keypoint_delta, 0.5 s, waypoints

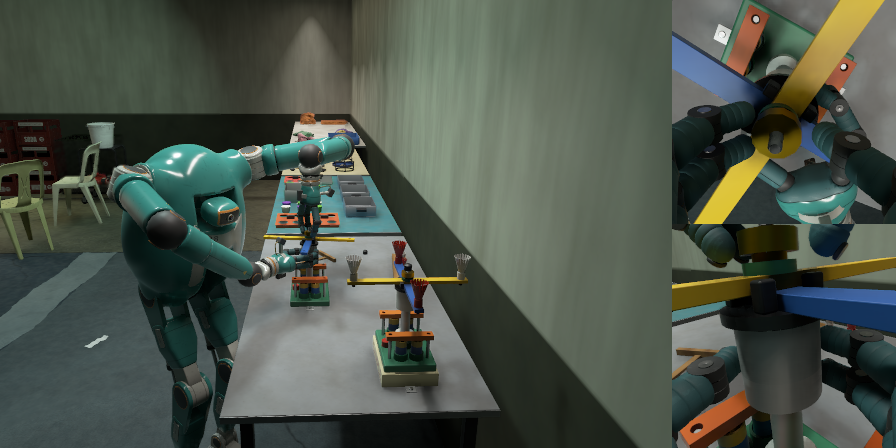R -84 560 1531, 67 0 74, 74 0 -67, 42, tips 0 -32 145, 12 27 146, -12 27 146. L -78 489 1537, -2 100 -2, 45 -1 -89, 34, tips 0 26 145, 12 -26 146, -12 -25 147. Base. Camera 1506, 0 29 96, 100 -1 0

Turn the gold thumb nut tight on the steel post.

R500500500510501490488501510t500514497i500489498m500493499 L499499503496500513509500488t500496501i500507500m500509500
